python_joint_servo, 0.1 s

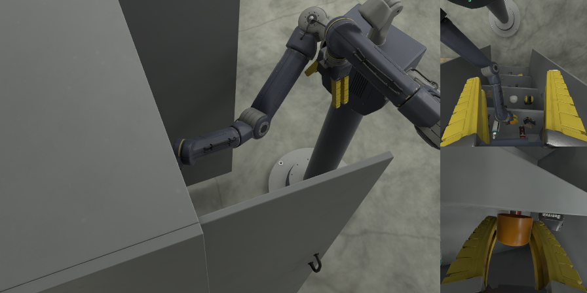R joints 60 -11 15 60 11 -54 -1, 977 -182 1147, 95 7 -30, -8 100 0, 63. L joints 136 21 -81 100 -89 130 -151, 364 38 1448, 0 0 -100, 22 97 0, 110. Camera 1181 417 2621, -33 -34 -88, -72 70 0
right.servo_j([1.050, -0.186, 0.259, 1.055, 0.186, -0.951, -0.017])
right.gripper.move(0.063)
left.servo_j([2.367, 0.365, -1.420, 1.747, -1.557, 2.270, -2.642])
left.gripper.move(0.110)

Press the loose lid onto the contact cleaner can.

right.servo_j([1.095, -0.188, 0.273, 1.067, 0.182, -1.014, 0.009])
right.gripper.move(0.053)
